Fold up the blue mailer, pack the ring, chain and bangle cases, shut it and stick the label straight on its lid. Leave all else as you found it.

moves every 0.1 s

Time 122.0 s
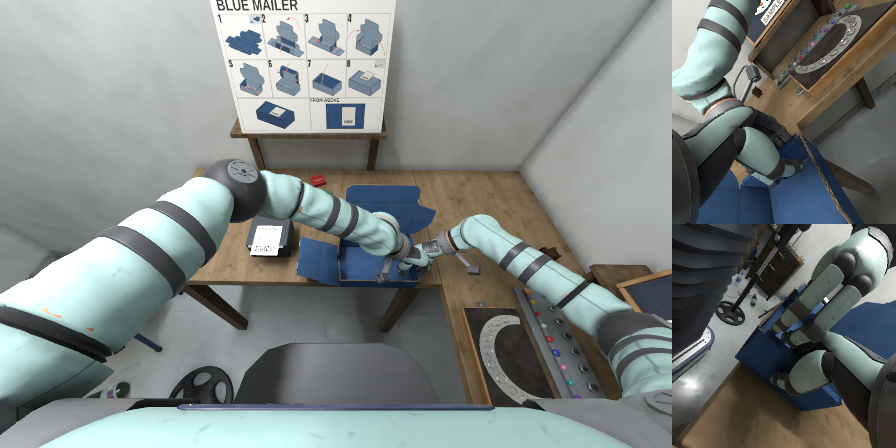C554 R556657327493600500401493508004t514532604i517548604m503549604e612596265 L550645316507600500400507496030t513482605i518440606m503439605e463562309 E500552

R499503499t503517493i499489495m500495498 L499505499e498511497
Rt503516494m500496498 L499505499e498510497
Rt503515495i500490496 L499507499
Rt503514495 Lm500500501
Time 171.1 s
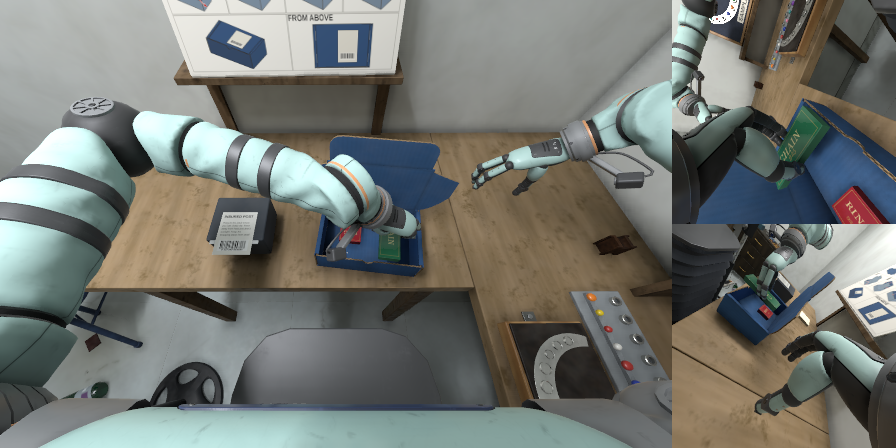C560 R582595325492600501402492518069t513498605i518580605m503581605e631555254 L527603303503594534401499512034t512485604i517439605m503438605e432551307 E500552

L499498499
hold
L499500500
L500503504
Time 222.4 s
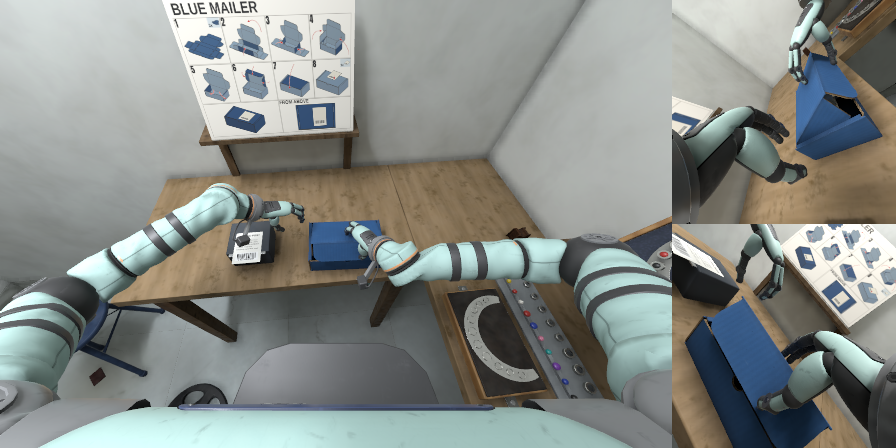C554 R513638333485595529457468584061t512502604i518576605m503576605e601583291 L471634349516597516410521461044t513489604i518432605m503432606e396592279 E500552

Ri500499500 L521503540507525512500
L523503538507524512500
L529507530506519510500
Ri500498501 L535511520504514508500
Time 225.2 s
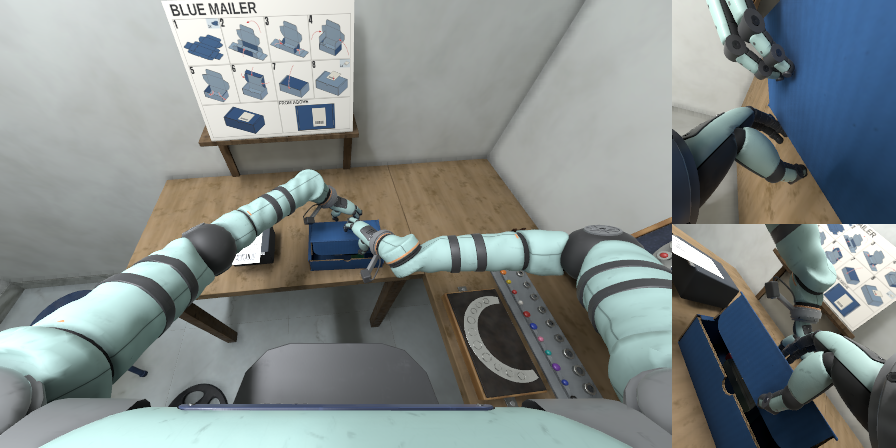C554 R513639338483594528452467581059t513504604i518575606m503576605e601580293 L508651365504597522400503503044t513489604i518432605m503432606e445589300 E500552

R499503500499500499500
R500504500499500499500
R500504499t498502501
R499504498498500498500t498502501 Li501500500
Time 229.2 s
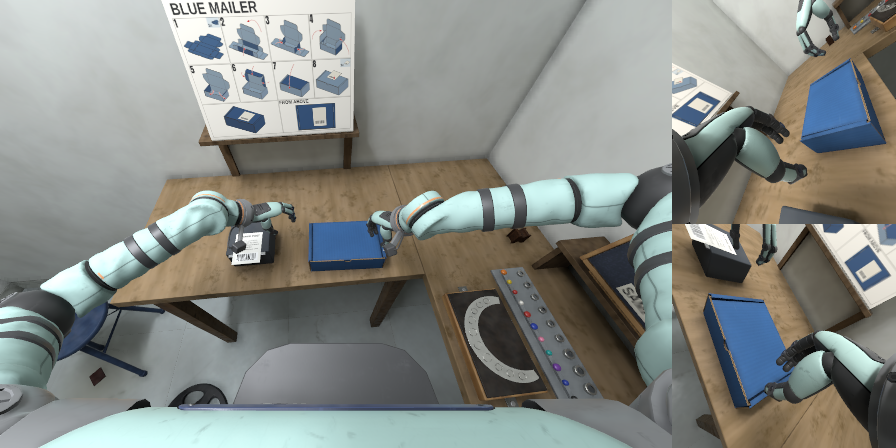C554 R528630333502600496448505585029t513519604i518560605m503560605e606555297 L465631344520597516424526440043t513489604i518433605m503433606e388591270 E500552

R523499502501487501500t500492500m500508500 L501481498i500505500
R536500505501479502500 L501486499t500495500i500505500m500505500
R543502506501474504500 L501495499t500496500i500504500
R535500506502479504500i500501500 L501498499t500496499m500502499
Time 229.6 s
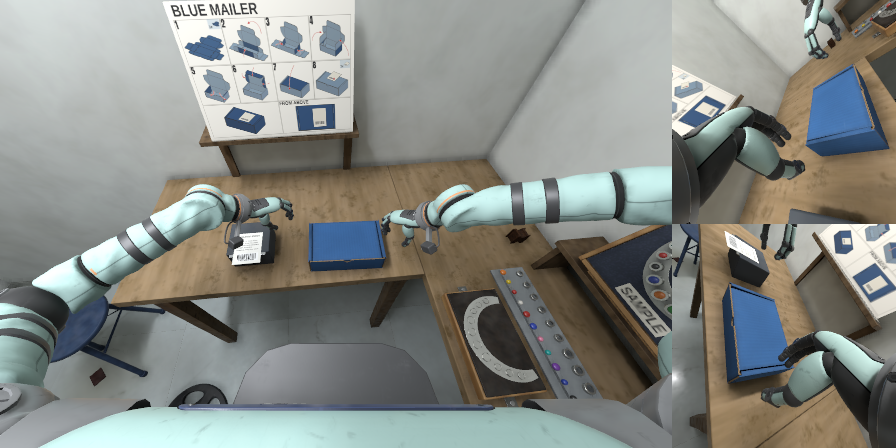C554 R542631335500600497425502566044t513511604i518567605m503568606e613545292 L465626344520597516424526440031t513483605i518439605m503439606e387589271 E500552

R523498503501486503500e494470503 Lt501487497i500509498m500506498e500500501
R516498503501490501500 Lt500498500i500502500m500501500
R515499505502492500500 Lt500492499i500505499m500503500
R516499504502491500500 Lt499505502i500496501m500497501
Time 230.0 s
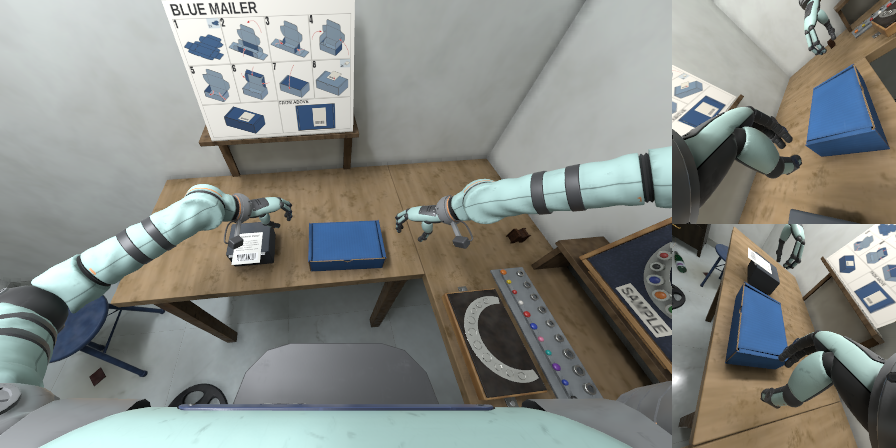C554 R551631337497600500415498553045t513511604i518568605m503568606e614539290 L465626344520597516424526440020t513476604i518444605m503442605e387589271 E500552

R521499502501488501500 Lt499505501m500498500
R533500504501481503500
R543501506502475504500e512532483 Lt500503500
R538500506502477504500e504521492
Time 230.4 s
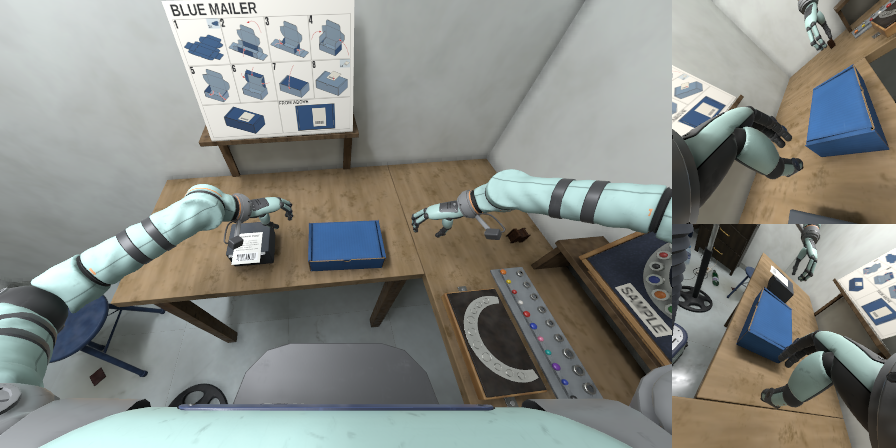C554 R564631340494600500404494527045t513511604i518568605m503568606e621553281 L465626344520597516424526440027t512481605i518441605m503441605e387589271 E500552

R526499505502483503500e500516497
R512499502501491501500
R503499499
hold
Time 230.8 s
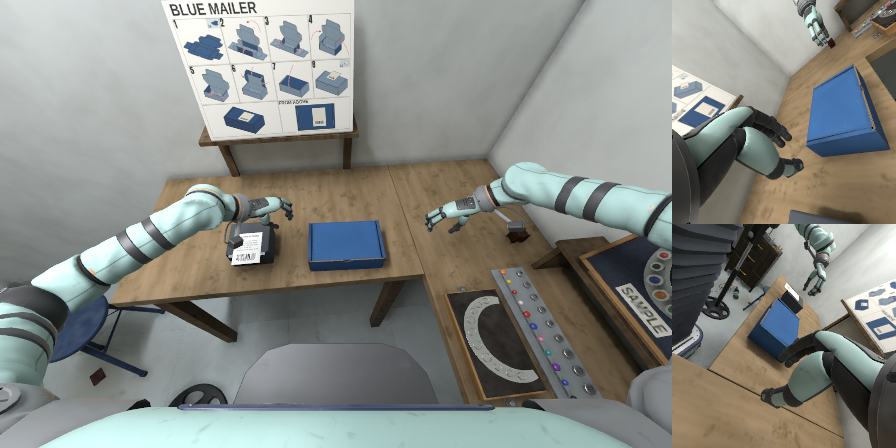C554 R571631341491600501401491512045t513511604i518568605m503568606e622557280 L465626344520597516424526440028t513481604i518441605m503440605e387589271 E500552

hold
hold
hold
L500499500
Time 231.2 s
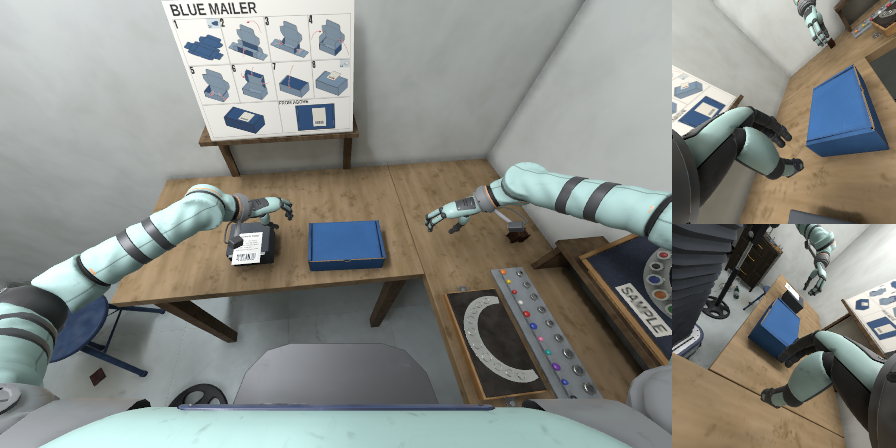C554 R571631341491600501401491512045t513511604i518568605m503568606e622557280 L465626344520597516424526440028t513481604i518441605m503440605e387589271 E500552

L499499501
hold
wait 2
L500499498
L502500496501500498500
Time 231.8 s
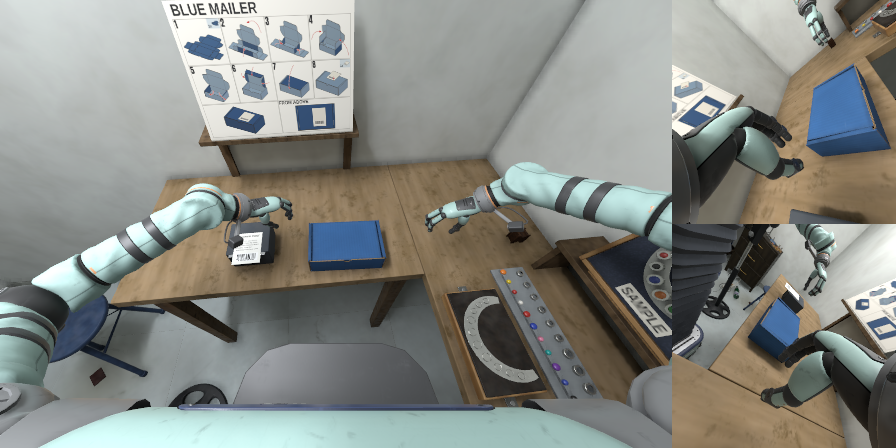C554 R571631341491600501401491512045t513511604i518568605m503568606e622557280 L465626344520597516424526440028t513481604i518441605m503440605e387589271 E500552

L505502493501501495500
L507505490502502492500e497502494
L509507486504501489500e494500491
L509508482505500486500e493501487
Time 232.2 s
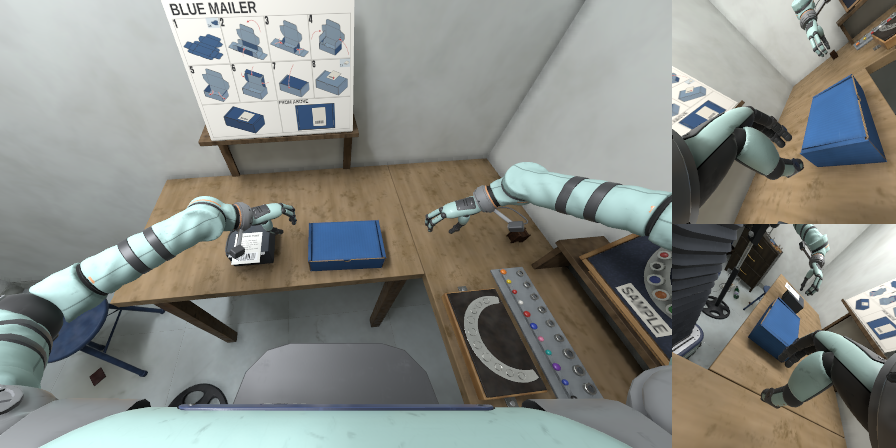C554 R571631341491600501401491512045t513511604i518568605m503568606e622557280 L468628340531593519427537443028t513481604i518441605m503440605e386590268 E500552

L508508480506499484500e492501484
L504508478507496483500e492500482
L499507477507492482500e491500481
L493506476507489482500e490498480
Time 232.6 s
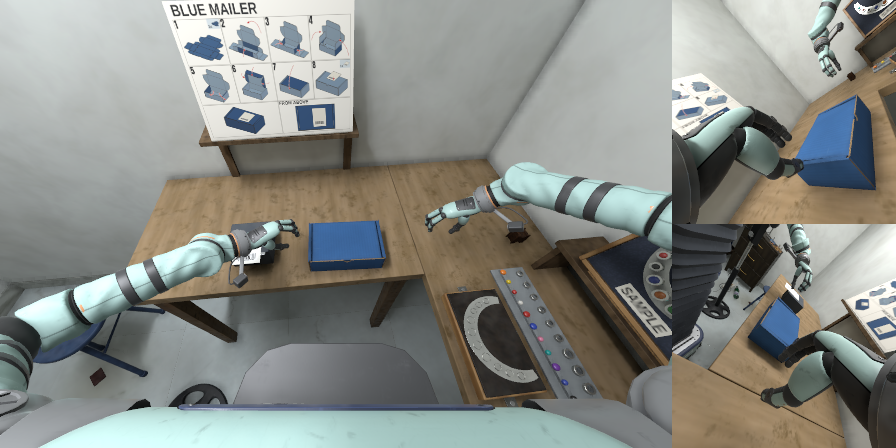C554 R571631341491600501401491512045t513511604i518568605m503568606e622557280 L470632332552580531443559443028t513481604i518441605m503440605e382591259 E500552

L487506475507486483500e490497480
L478507477506482485500e491496480
L472508477505480488500e492496480
L467509477504478491500e493496481
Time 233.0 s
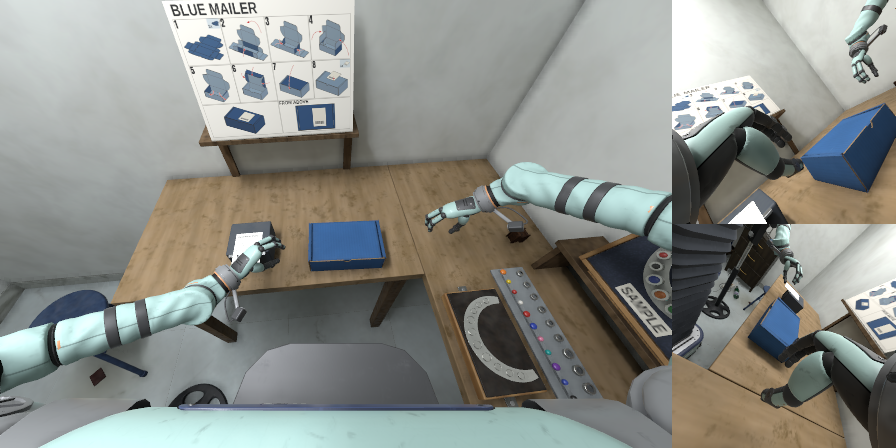C554 R571631341491600501401491512045t513511604i518568605m503568606e622557280 L462635323557564552473574439028t513481604i518441605m503440605e378589250 E500552

L465509477502478493500e494496482
L465509477501479495500e495497484
L467509479500481497500e496497486
L473508482499484499500e497498490
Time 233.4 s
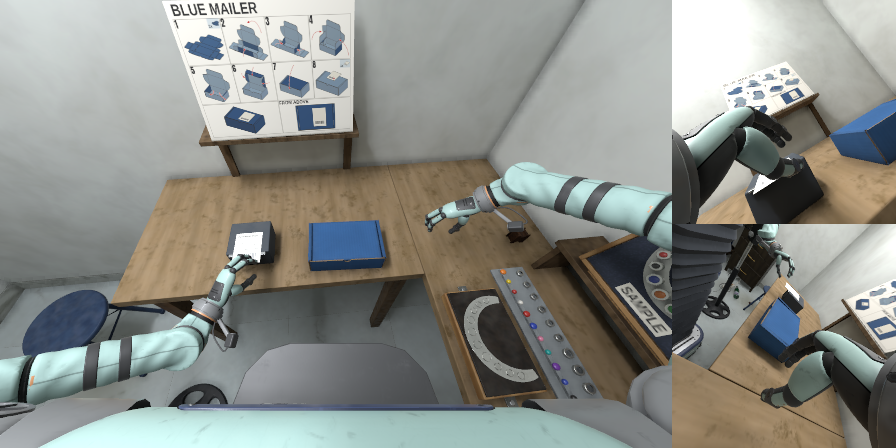C554 R571631341491600501401491512045t513511604i518568605m503568606e622557281 L446639314543559569499576435028t513481604i518441605m503440605e375586243 E500552

L480506486499488500500e498498493
L488503491499493500500e499499496
hold
hold
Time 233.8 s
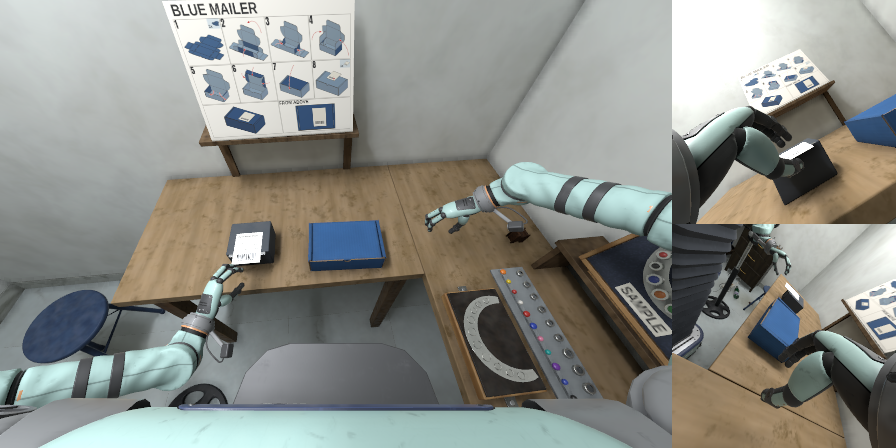C554 R572631342491600501401491512045t513511604i518568605m503568606e622557281 L440641310535560572507575435028t513481604i518441605m503440605e374585241 E500552

hold
L500501503
L499503507
L499504510
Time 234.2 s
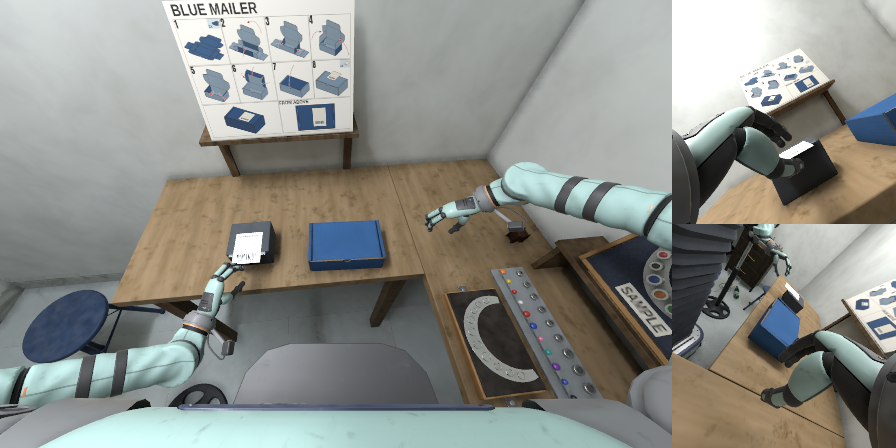C554 R571631342491600501401491512045t513511604i518568605m503568606e622557281 L440642312535560572507575435028t513481604i518441605m503440605e375586242 E500552

L499505513
L499505515
L498505516
L498503516
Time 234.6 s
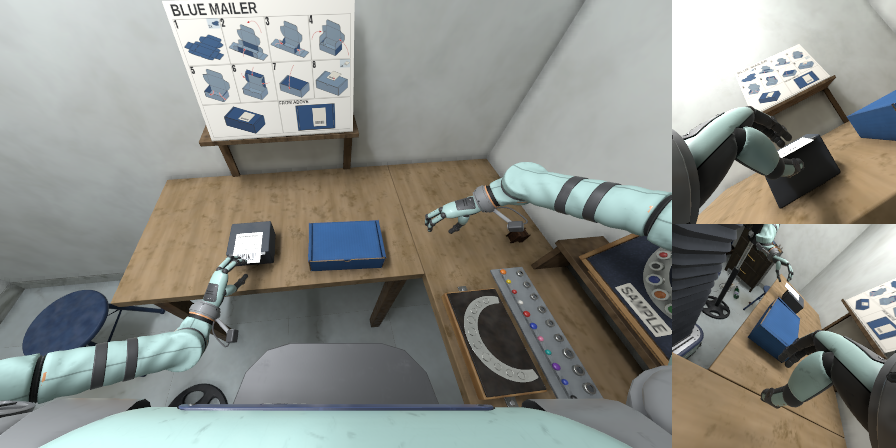C554 R571631341491600501401491512045t513511604i518568605m503568606e622557281 L439645318535559572507575435028t513481604i518441605m503440605e376588245 E500552

L498501515
L499500512
L499499509
L499499504
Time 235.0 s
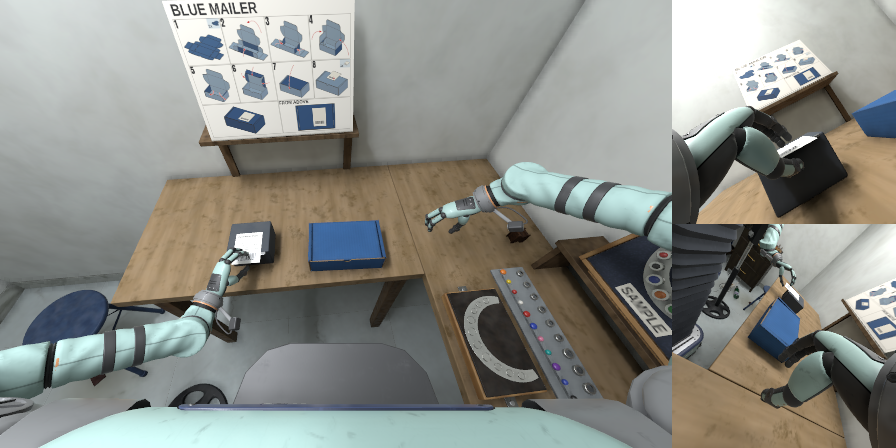C554 R571631341491600501401491512045t513511604i518568605m503568606e622557280 L438645325535560572507575435028t513481604i518441605m503440605e378589249 E500552

hold
hold
L500498499t500497500i500503500m500502500
Lt500495500i500505500m500505500
Lt500495500i500505500
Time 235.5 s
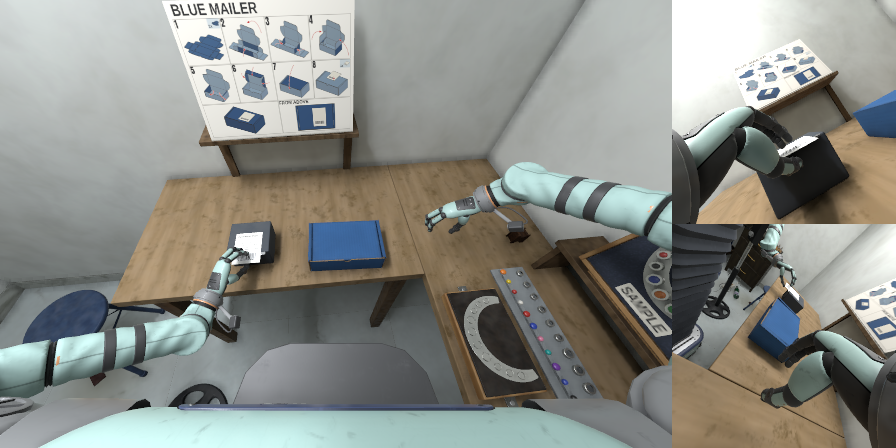C554 R572631341491600501401491512045t513511604i518568605m503568606e622557281 L438645325535560572507575435022t513478604i518444605m503443605e378589249 E500552

Lt500495500i500505500m500505500
Lt500496500i500505500m500505500
Lt500496500i500505500m500505500
Lt500496500i500506500m500505500
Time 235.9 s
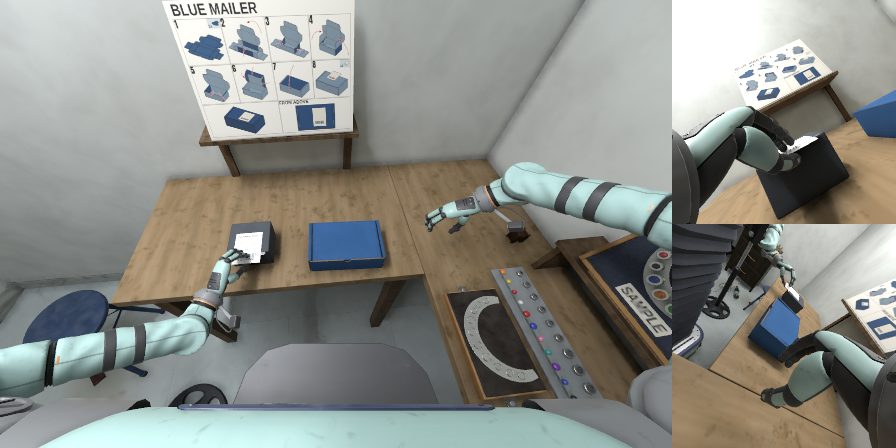C554 R571631341491600501401491512045t513511604i518568605m503568606e622557281 L438645325535560572507575435011t513473604i518450606m503449605e378589249 E500552

Lt500496500i500506500m500505500
Lt500495500i500506500m500499500
Lt499500500i500506500m500500499
Lt500495498i500503498m500503498
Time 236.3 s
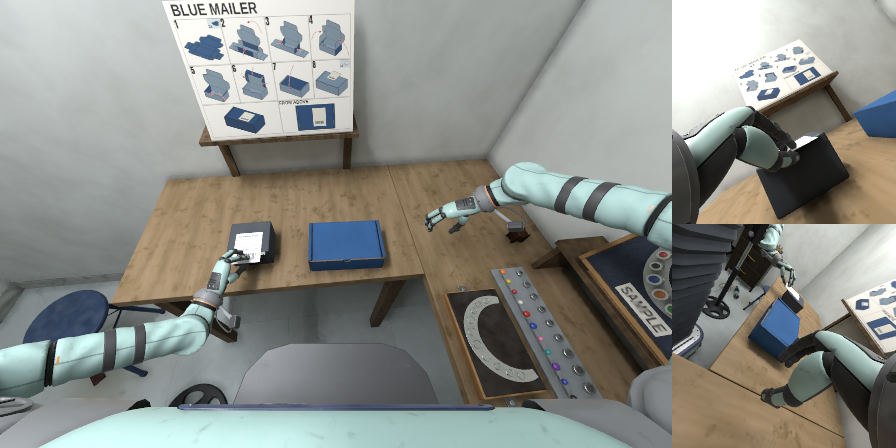C554 R571631341491600501401491512045t513511604i518568605m503568606e622557281 L438645325535560572507575435006t513471605i518456606m503449605e377589249 E500552

Lt501492497i499504497m500505498
Lt501490497
Lt501490497i499504498m500506499
Li500506498m500507498
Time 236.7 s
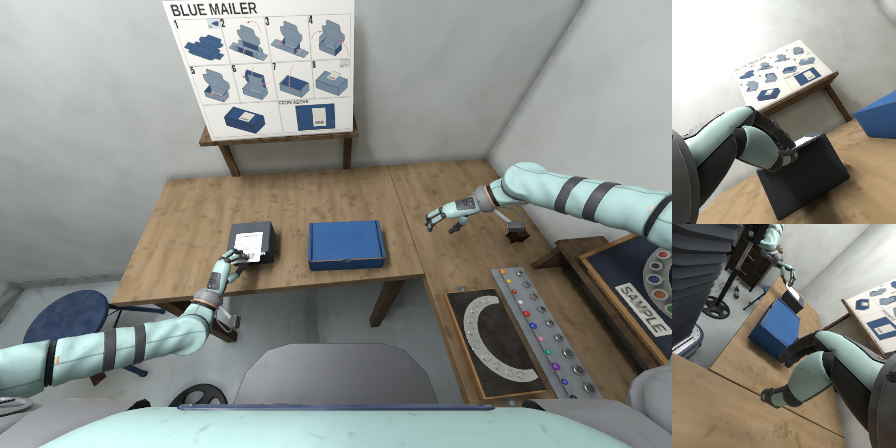C554 R571631342491600501401491512045t513511604i518568605m503568606e622557281 L438645325535559572507576435001t513467603i517456604m503450606e377589249 E500552

Lt501492497i500507497
L500501500500500500500t501492497m501508497
hold
Li499506498
hold
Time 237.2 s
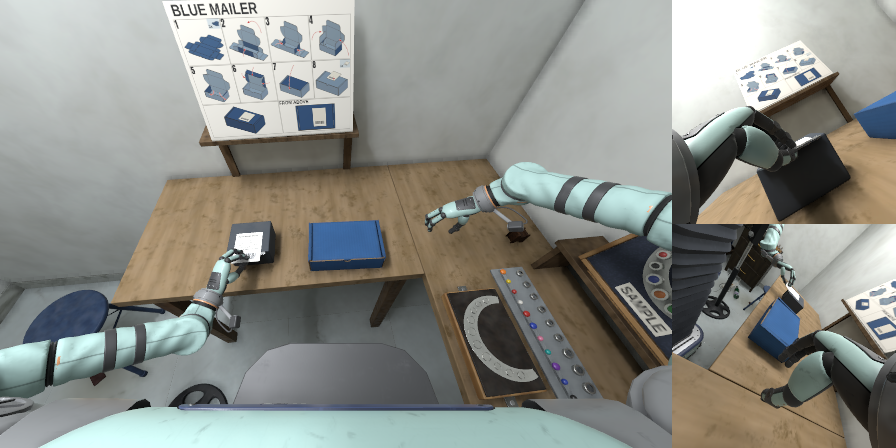C554 R571631342491600501401491512045t513511604i518568605m503568606e622557281 L438645325535559573507576435001t513467603i518457605m504450605e378589249 E500552

hold
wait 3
L500492497
L501483494
L501479491t500492497i499508497
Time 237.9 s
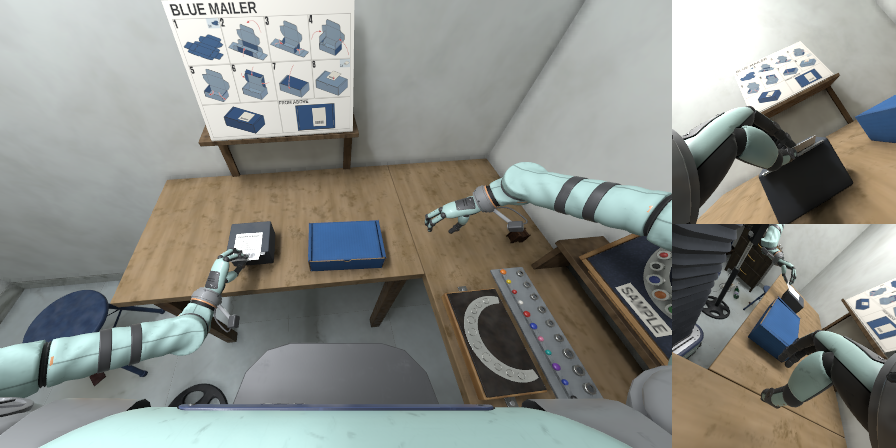C554 R571631341491600501401491512045t513511604i518568605m503568606e622557280 L439642324535559572507576435000t513465603i518457604m504455604e376587247 E500552

L500477490t500494498i499506498m500502499
L501478489t501493497i499507497
L501480489t500496499i500504498m500501500
L501481490t501495499i500505498
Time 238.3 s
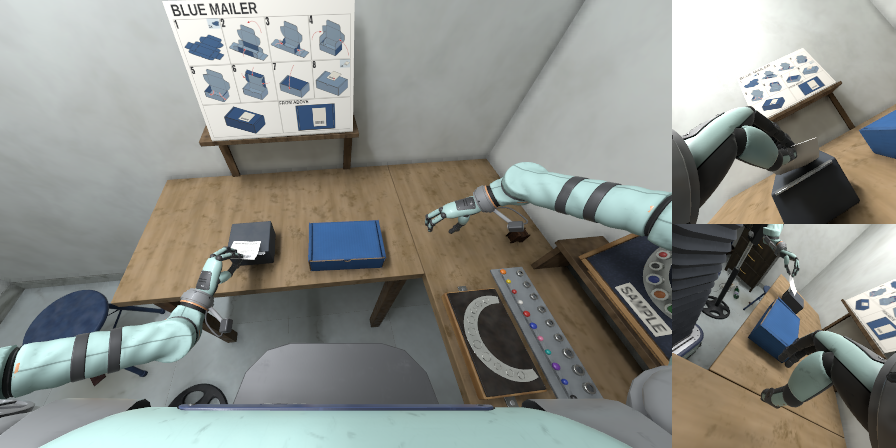C554 R572631341491600501401491512045t513511604i518568605m503568606e622557281 L439633320535560572507575435000t513466603i517458605m504455604e373581245 E500552

L503482491t501493498i500506498
L510488496502500500500t501496498i500504498
L518495503503500500500t501495498i500506498m500502499e507513507
L529498508503501500500
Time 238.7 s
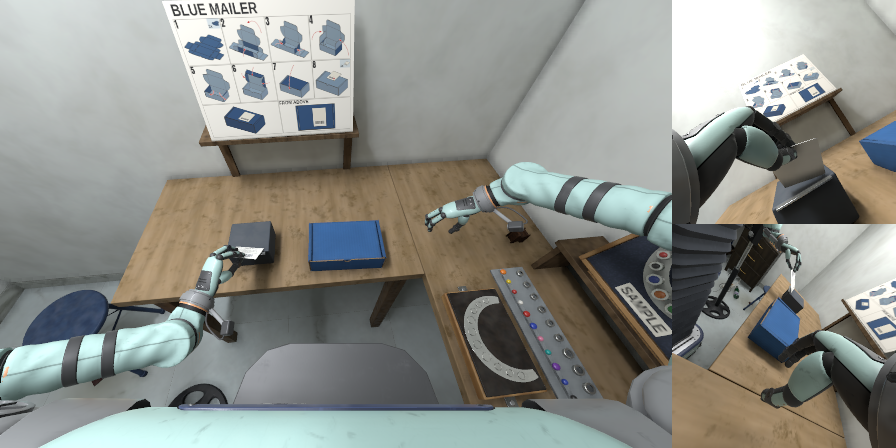C554 R572631342491600501401491512045t513511604i518568605m503568606e622557281 L443628319535558574507577436000t513466603i518458605m504455605e373582245 E500552

L537499510504501500500i499505498
L541499511505501500500
L541498510505501501500t501492498i499506498m500503499
L541498510504501501500t501491497i500507497
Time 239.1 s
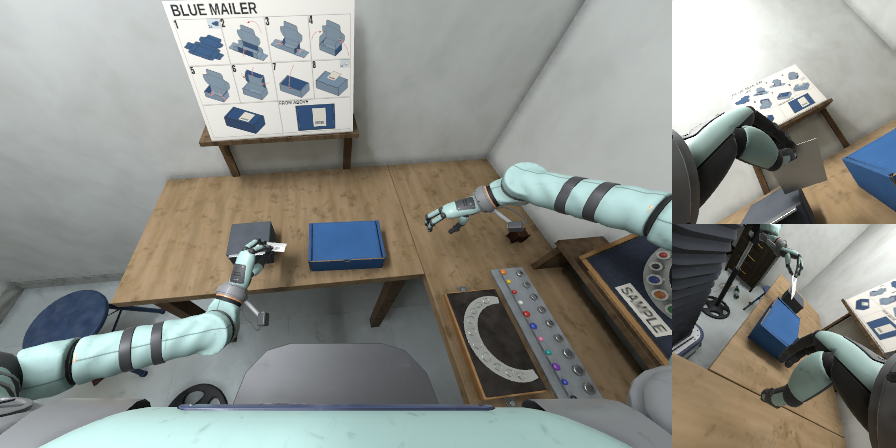C554 R571631341491600501401491512045t513511604i518568605m503568606e622557281 L461628324535553577505581441000t513466603i517458605m504455604e383596251 E500552

R498498499 L541498510504501500500t501490497
R490499501500503499500e498503502 L540498510505501500500i499508496e531524517
R479500503499507497500e496504505 L540498511505501500500m500504498
R467501506499511495500 L540499511504501500500
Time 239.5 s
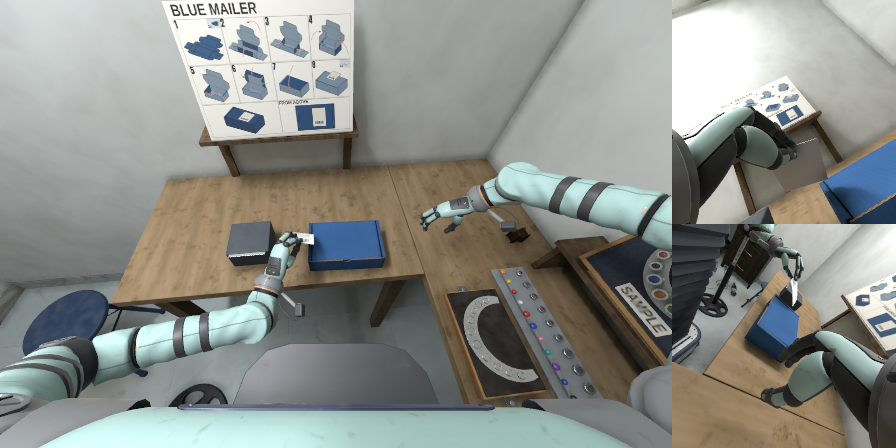C554 R567632342493600500402493517045t513511604i518568605m503568606e620558282 L479627329536548580505585448000t513466604i518458605m504455605e397607258 E500552

R458501508499513494500 L540499510504501501500
R455500508498515494500 L540498510504501501500
R456500508498515494500 L539498510504502500500
R464500506499512495500e474483526 L539498510504502500500
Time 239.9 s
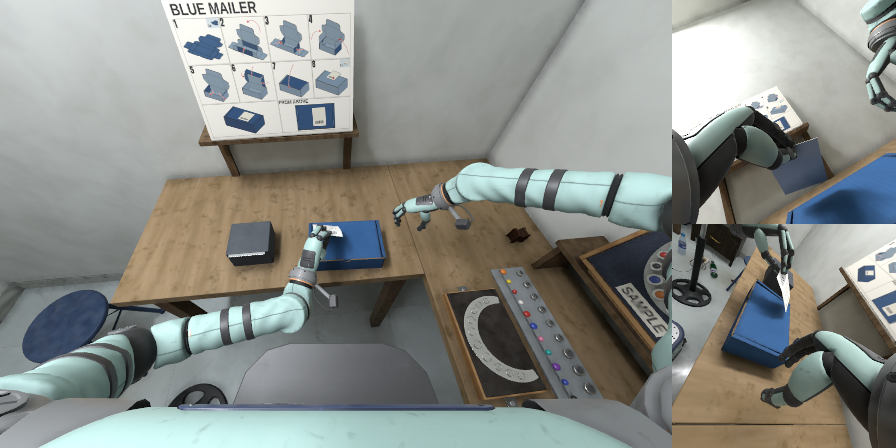C554 R549633346503600498407503538045t513511604i518568605m503568606e612553292 L497627335536542583503588453000t513466604i517458605m504455604e413614263 E500552

R474499504500508496500e478485520 L539499510504501500500
R486498502500504498500e487492511 L532498507503501500500
L522499504502501500500
L511499502
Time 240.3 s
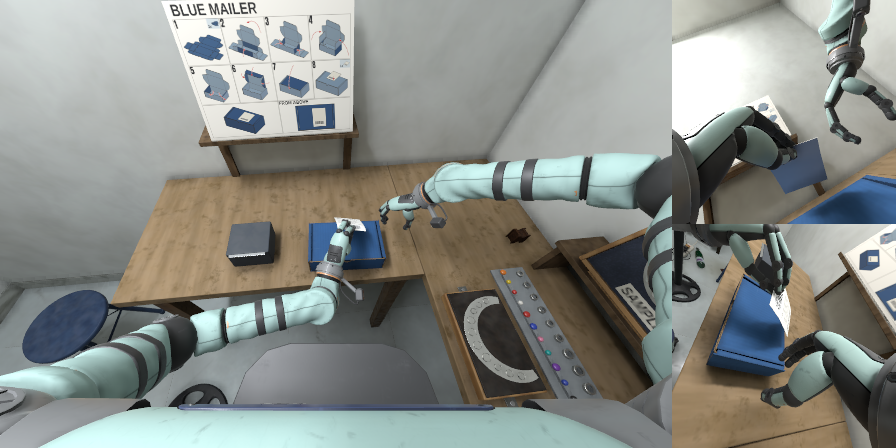C554 R542633347506600497411507545045t513511604i518568605m503568606e606549298 L511627338537538585503591458000t513466604i517458605m504455604e427616268 E500552

Lt501494498i500505498m500502499
L499498499
hold
hold
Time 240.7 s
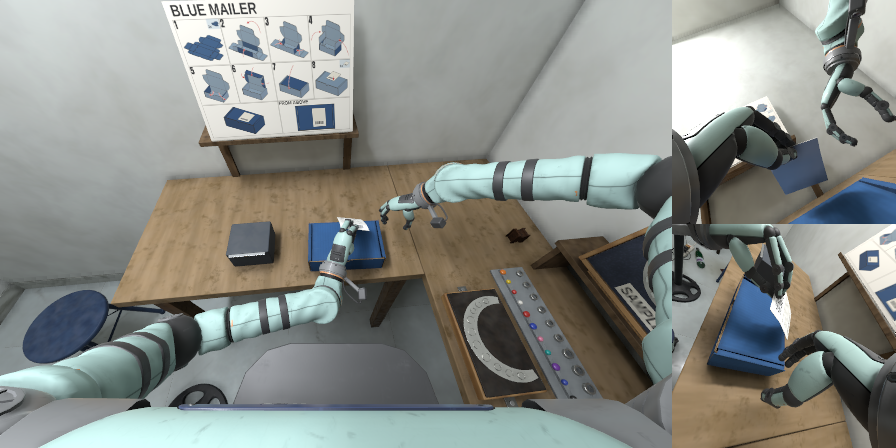C554 R542633348506600497411507544045t513511604i518568605m503568606e606549298 L513627339538538585503591458000t513466604i518458605m504455605e428616268 E500552

hold
R499499498 L499499499
L498499499
hold
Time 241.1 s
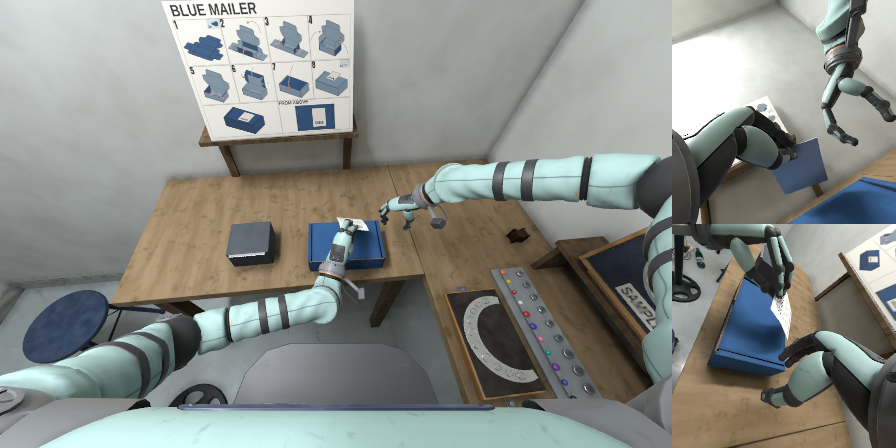C554 R542633347506600497411507544045t513511604i518568605m503568606e606549298 L512627339538538584503591458000t513466604i518458605m504455605e427616268 E500552

hold
hold
L499501499500499498500
L499505498501499496500
R499498499 L500508497501498493500
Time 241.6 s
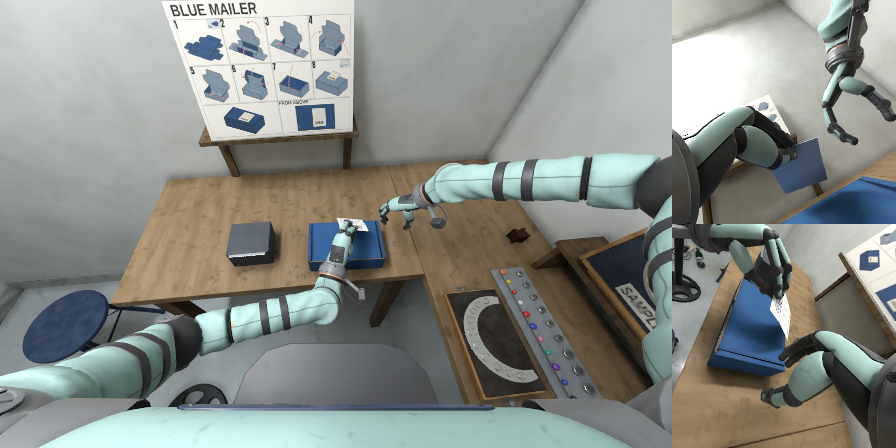C554 R542633347506600497411507544045t513511604i518568605m503568606e606549298 L512629339538536585506591459000t513466604i518458605m504455605e428617268 E500552

L500511497501497490500
L499512497501497492500
R498499499 L499512497500498494500
R494499498 L499512496
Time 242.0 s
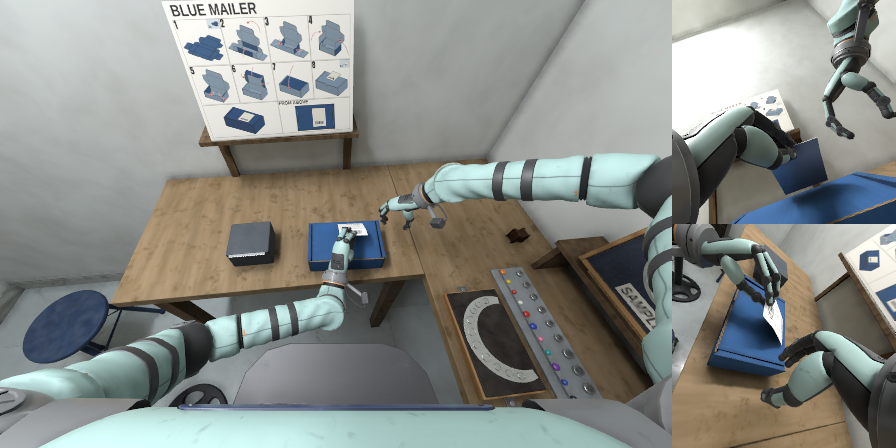C554 R541633347506600497411507544045t513511604i518568605m503568606e605549298 L512634338539531587518590460000t513466604i518458605m504455605e433619266 E500552

R488500497 L500511495
R482500496 L499510495501500500500e504501501
R477501495 L499511494e505501501
R475501495 L499511494502500500500
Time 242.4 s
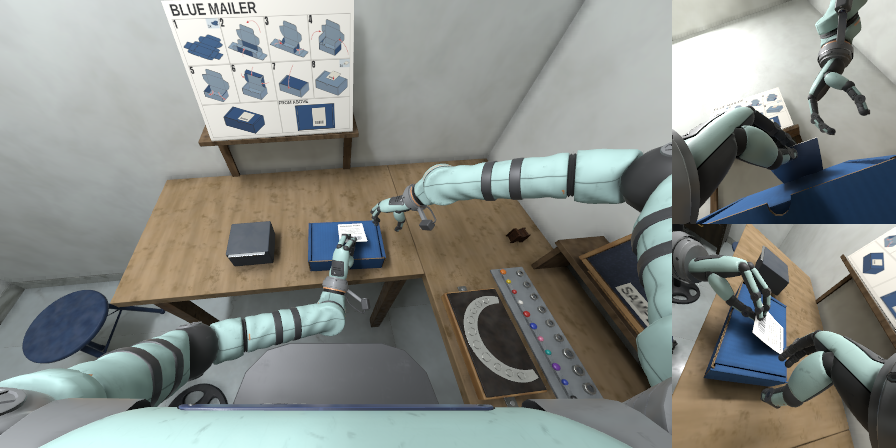C554 R534634346506600497411507544045t513511604i518568605m503568606e601549301 L512640336539530587519590461000t513466604i518458605m504455605e436619265 E500552

R476500495 L499510495503500500500
R480500495 L500508496503500500500
R485500496 L500506496
R492500497
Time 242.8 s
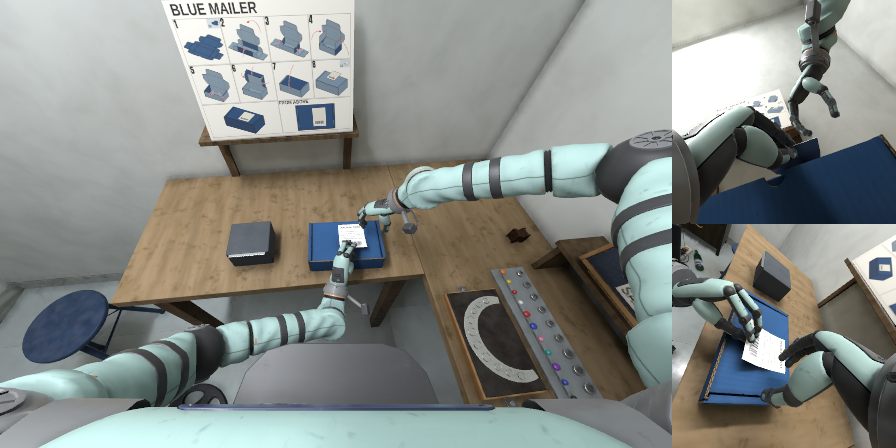C554 R526635345506600497411507544045t513511604i518568605m503568606e595548304 L512644334539526588519592464000t513466604i518458605m504455605e439619264 E500552

hold
hold
hold
R489503498 L499499499501500500500
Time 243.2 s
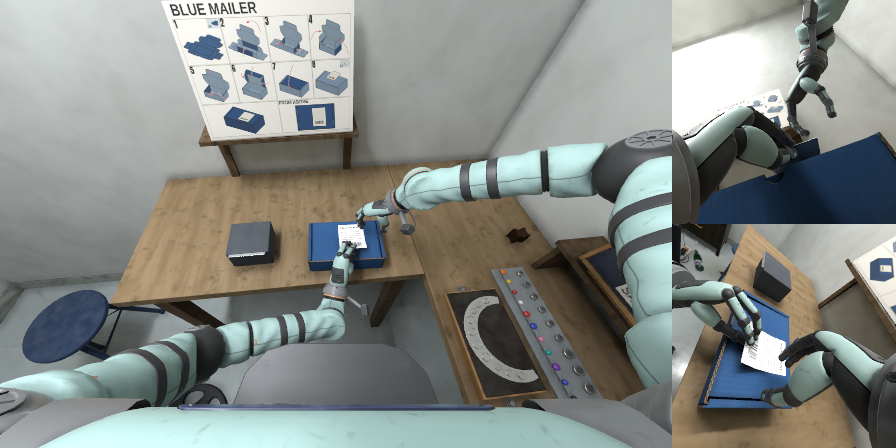C554 R525635344506600497411507544045t513511604i518568605m503568606e595548305 L512644334539527588519591464000t513466604i518458605m504455605e439619264 E500552

R479509497
R481516496e482510508
R487519496
R494516497
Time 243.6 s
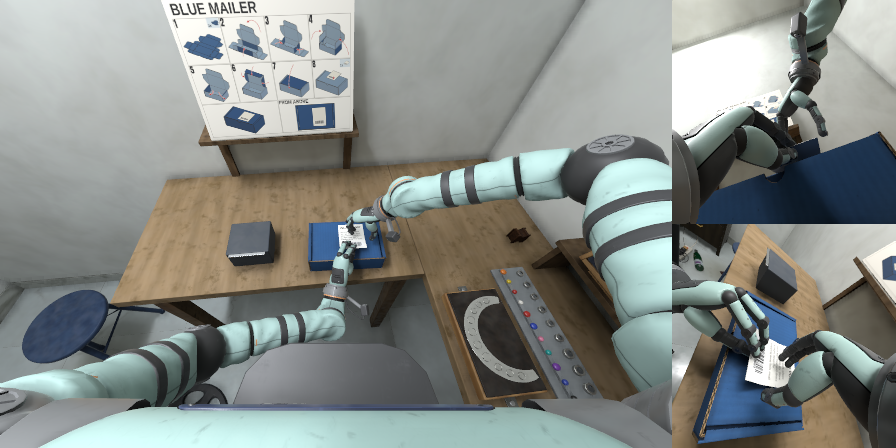C554 R518642343506600497411507544045t513511604i518568605m503568606e588553307 L512644334539526588519592465000t513466604i518458605m504455605e439619264 E500552

R498512498 L500498499
R500510499
R500510499 Lt502493498i499506498
Lt503491496i499507497
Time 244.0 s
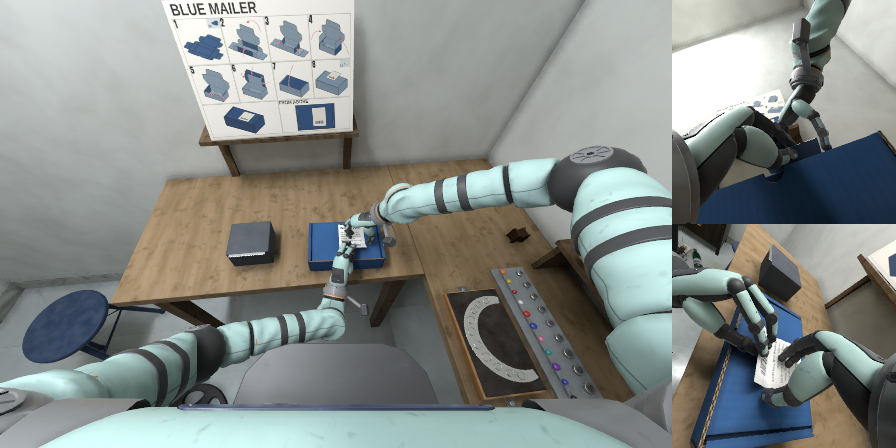C554 R517646344505600497411506544043t513511604i518566605m503567604e587556308 L512644335539526588519592465000t512467604i518458605m504456604e439619265 E500552

R502507498i500503500 Lt504488495
Rm501502501 Lt504487495i499507497
hold
Ri500504501m501503502 Lt502491497i499506498
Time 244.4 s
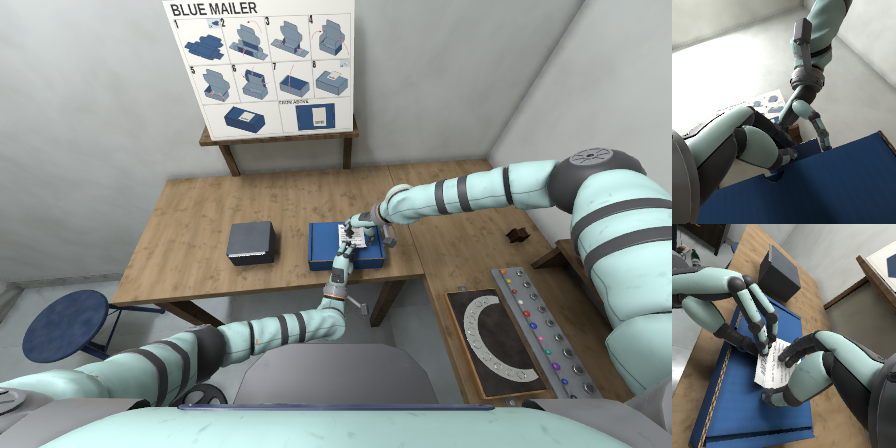C554 R518646344504600498411505544043t513511604i518566605m503567604e588557308 L512644335539526588519592465000t513467604i517458605m504456604e439619265 E500552

Ri499505501 Lt501497499i500502499
Lt500501500i501500500m500499500
Ri499505501m500504502 Lt500502500i501499500
Ri499505501 Lt500502500i500498500m500497500
